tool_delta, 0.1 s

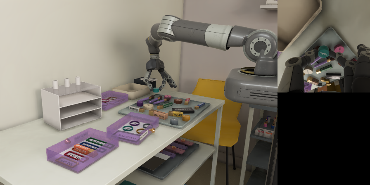R 112 385 1532, 7 98 -16, 99 -4 17, 33, tips 0 -29 175, 30 110 168, 0 27 177, -30 112 167. Base. Camera 460, 0 26 96, 100 -1 0

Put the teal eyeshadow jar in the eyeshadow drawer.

R463482499492501466485t500508498i500493504m500490497r500492505 B500500500
